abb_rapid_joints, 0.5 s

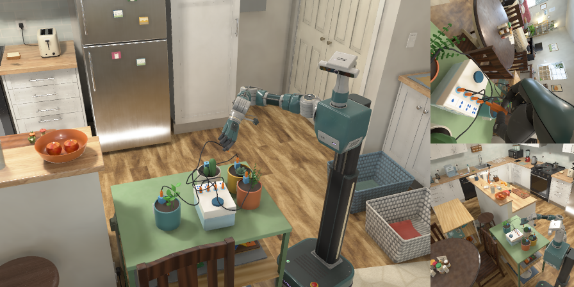R joints 79 66 -65 115 71 -64 -19, 569 -244 315, 45 -28 -85, 53 85 0, 1, tips 19 35 106, 19 56 108, 6 45 63, -10 43 55, -22 42 50. Torso joints 773. Base. Camera 1534 1065 1374, -49 -69 -54, -82 57 2
MoveAbsJ [79.3,65.8,-64.7,114.6,70.9,-63.6,-19.2], vmax, fine, tool0;
g_MoveTo 0.8;
Set_thumb [19.0,34.9,106.1];
Set_index [18.6,56.0,108.0];
Set_middle [6.3,45.4,62.8];
Set_ring [-10.1,43.3,55.5];
Set_little [-21.9,42.0,50.4];
Set_torso [773.2];
Set_base [0.0,0.0,0.0];

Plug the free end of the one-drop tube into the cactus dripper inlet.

MoveAbsJ [79.1,66.6,-64.5,114.6,71.4,-63.1,-19.8], vmax, fine, tool0;
g_MoveTo 0.0;
Set_thumb [21.2,50.2,97.0];
Set_index [21.4,43.9,101.8];
Set_middle [6.3,44.8,62.0];
Set_ring [-10.2,42.9,55.5];
Set_little [-21.3,41.5,50.7];
Set_base [-12.5,-34.3,0.7];
